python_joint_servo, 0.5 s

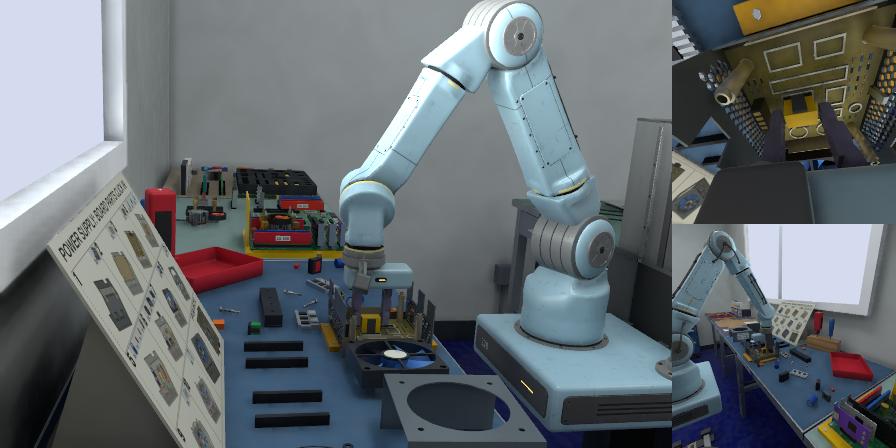R joints -22 27 -14 124 4 35 80, 460 75 38, -1 0 -100, -100 1 1, 35. Torso joints 457. Base. Camera 693 1067 411, -18 -96 -21, -98 17 6
arm.servo_j([-0.377, 0.476, -0.240, 2.166, 0.062, 0.613, 1.399])
arm.gripper.move(0.035)
torso.move(0.457)
base.move(0.000, 0.000, 0.000)

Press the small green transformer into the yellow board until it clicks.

arm.servo_j([-0.407, 0.391, -0.282, 2.102, -0.031, 0.784, 1.393])
